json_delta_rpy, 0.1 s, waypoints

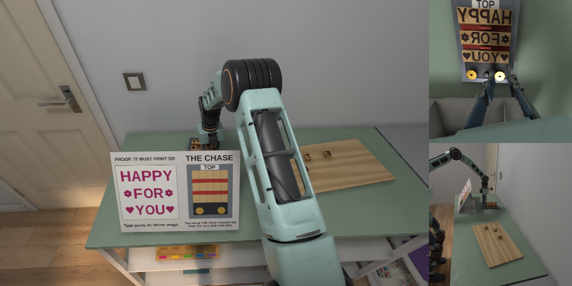R 607 130 866, -1 0 -100, 25 -97 0, 32. Base. Camera 1 132 1566, 71 -2 -71, -3 -100 0

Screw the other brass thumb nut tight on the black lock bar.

{"arm": {"position": {"x": 0.0, "y": -0.8, "z": -0.7}, "rotation": {"roll": 0.7, "pitch": 0.1, "yaw": 41.7}}, "base": {"forward": 0.0, "left": -0.4, "turn_left": 0.0}}
